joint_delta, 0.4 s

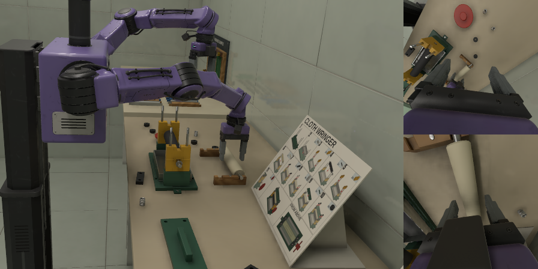R joints 97 -18 47 40 -26 -81 -19, 572 82 49, 0 0 -100, 100 0 0, 64. L joints 137 58 58 101 -26 -117 21, 480 300 302, 0 0 -100, 83 56 0, 89. Torso joints 755. Base. Camera 146 -1285 605, 21 92 -32, 98 -19 8

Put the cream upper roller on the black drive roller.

R472490487478490516488500 B500500500
